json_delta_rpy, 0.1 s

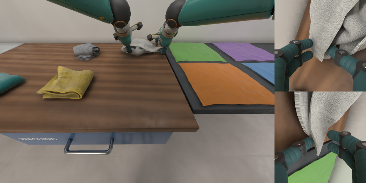R 746 -125 829, 73 0 -69, 67 20 71, 23, tips 0 -21 146, 12 20 147, -12 20 146. L 730 57 846, 77 1 -64, -59 -38 -71, 23, tips 0 21 145, 12 -20 147, -12 -20 147. Base. Head 0 45. Camera 189 0 1035, 71 0 -71, 0 -100 0

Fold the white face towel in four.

{"right": {"grip": 0.19}, "left": {"position": {"x": 1.1, "y": 0.4, "z": -0.4}}}
